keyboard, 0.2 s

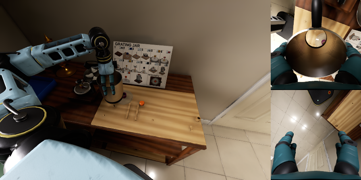R 421 136 22, 0 100 0, -48 0 88, 112, tips 19 -66 131, 19 66 131, -19 66 131, -19 -66 131. L -129 392 393, 1 100 -1, -12 1 99, 112, tips 19 75 124, 19 -74 125, -19 -74 124, -19 76 124. Base. Head 33 49. Camera 617, 0 75 66, 100 0 0

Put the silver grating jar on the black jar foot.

L> a32 r9 w16 q13
